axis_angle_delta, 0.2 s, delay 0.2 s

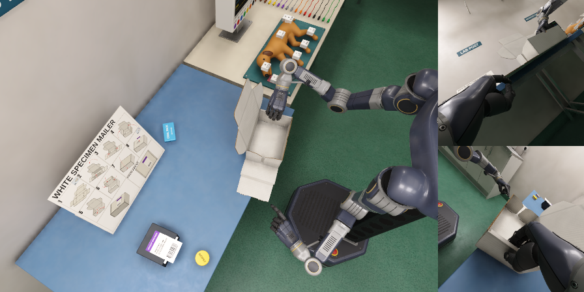R 518 -94 863, -1 11 -99, -20 97 11, 3, tips 16 37 123, 22 55 125, 4 55 124, -13 55 121, -28 56 109. L 334 317 727, 71 -33 -62, -56 26 -79, 0, tips 32 -78 95, 29 -110 121, 5 -40 64, -9 -37 59, -22 -38 54. Base. Camera 407 691 1923, 23 -42 -88, -88 -48 0

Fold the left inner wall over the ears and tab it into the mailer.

right position: 0.0 0.0 -1.0; rotation: -0.20 0.78 -0.59 0.9; gripper: 0.0; thumb: 0.6 4.0 -2.4; index: -0.3 -2.2 -1.2; middle: 0.1 -1.0 -0.5; ring: 0.1 -0.6 -0.3; little: 0.1 -0.3 -0.1
left position: 3.5 -1.1 1.7; rotation: -0.25 0.56 -0.79 0.1; thumb: 0.0 0.0 0.0; index: 0.0 0.0 0.0; middle: 0.0 0.0 0.0; ring: 0.0 0.0 0.0; little: 0.0 0.0 0.1
base: 0.0 0.0 0.0
